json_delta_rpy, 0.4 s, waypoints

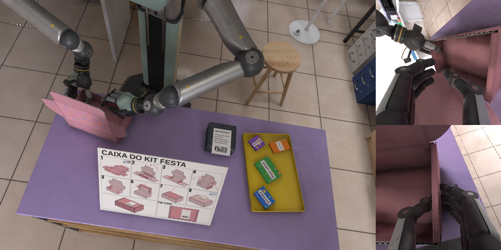R 511 -75 856, 60 10 -79, 9 -99 -5, 4, tips 0 -11 143, 23 10 146, 0 10 145, -23 11 145. L 503 91 967, 4 -82 -57, 25 56 -79, 17, tips 0 20 144, 23 -15 146, 0 -15 146, -23 -15 146. Base. Camera 906 506 1899, -44 -10 -89, -41 91 10

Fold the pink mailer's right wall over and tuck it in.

{"right": {"position": {"x": 0.2, "y": 0.0, "z": -0.7}, "rotation": {"roll": 0.1, "pitch": 0.1, "yaw": 0.0}, "grip": 0.00, "thumb": {"thumb_x": 0.0, "thumb_y": 20.0, "thumb_z": -11.0}, "index": {"index_x": 0.0, "index_y": -11.9, "index_z": -5.0}, "middle": {"middle_x": 0.0, "middle_y": -10.1, "middle_z": -4.1}, "ring": {"ring_x": 0.0, "ring_y": -10.1, "ring_z": -4.0}}, "left": {"position": {"x": 7.9, "y": -31.0, "z": -8.8}, "rotation": {"roll": -2.4, "pitch": 6.4, "yaw": 4.1}, "grip": 0.05, "thumb": {"thumb_x": 0.0, "thumb_y": -8.4, "thumb_z": -2.1}, "index": {"index_x": 0.0, "index_y": 3.7, "index_z": -1.0}, "middle": {"middle_x": 0.0, "middle_y": 3.0, "middle_z": -0.9}, "ring": {"ring_x": 0.0, "ring_y": 3.5, "ring_z": -0.9}}}
